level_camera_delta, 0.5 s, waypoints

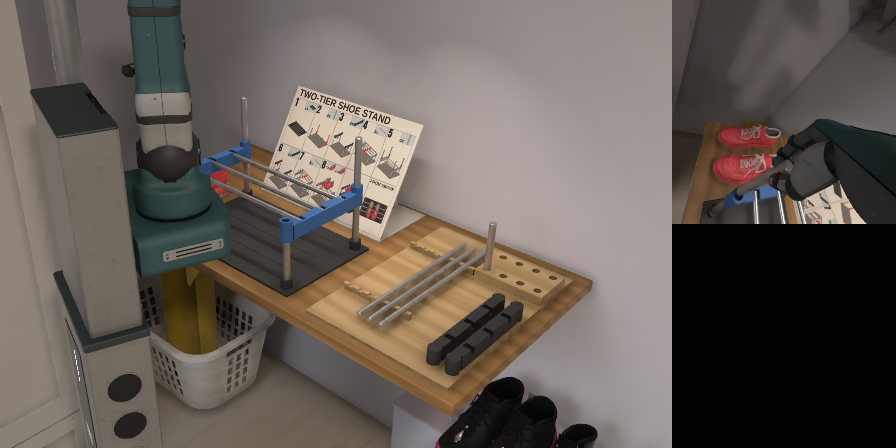R -373 621 1642, -2 100 5, -15 -6 99, 6, tips 15 36 124, 24 58 125, 6 57 124. Base. Camera 929, 1 48 88, 100 -2 0

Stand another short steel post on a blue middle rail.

R502510500500501500494t501518493i498489495m500492496 B500500500
